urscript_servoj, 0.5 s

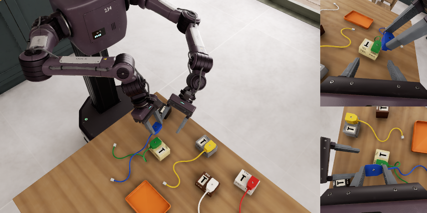R joints 109 30 -104 84 -69 2 129, 632 -114 926, 37 12 -92, 30 -95 -1, 44. L joints 73 23 -70 64 -55 17 -117, 640 -49 877, 14 -80 -58, -93 -31 20, 73. Torso joints 614. Camera 1100 -455 1816, -47 37 -80, 64 77 -2
servoj([1.8955, 0.5246, -1.8102, 1.4697, -1.1956, 0.0419, 2.2431]) # right
rq_move(153) # right
servoj([1.2786, 0.3930, -1.2207, 1.1133, -0.9570, 0.3034, -2.0460]) # left
rq_move(87) # left
set_torso([0.614])

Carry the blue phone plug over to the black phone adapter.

servoj([1.9166, 0.5667, -1.7737, 1.7220, -1.2297, -0.0091, 2.3968]) # right
rq_move(177) # right
servoj([1.3076, 0.4575, -1.1688, 1.3096, -1.1935, 0.0128, -1.4862]) # left
set_torso([0.615])
